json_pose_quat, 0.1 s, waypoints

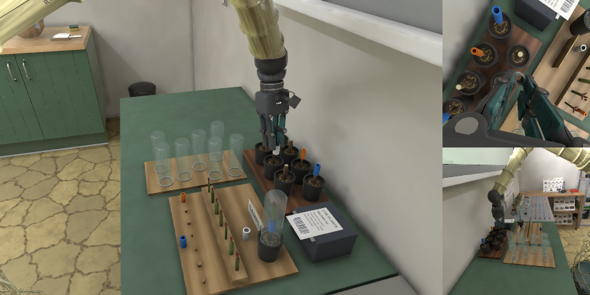R 823 -418 170, -9 -19 -98, -92 39 1, 17. Base. Camera 133 -760 644, 66 51 -55, 62 -79 1
{"arm": {"position": [0.823, -0.418, 0.170], "rotation": [0.089, 0.551, -0.828, 0.056], "gripper": 0.017}, "base": [0.000, 0.000, 0.000]}

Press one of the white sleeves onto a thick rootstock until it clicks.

{"arm": {"position": [0.916, -0.410, 0.174], "rotation": [0.081, 0.619, -0.779, 0.067], "gripper": 0.000}, "base": [0.000, 0.000, 0.001]}
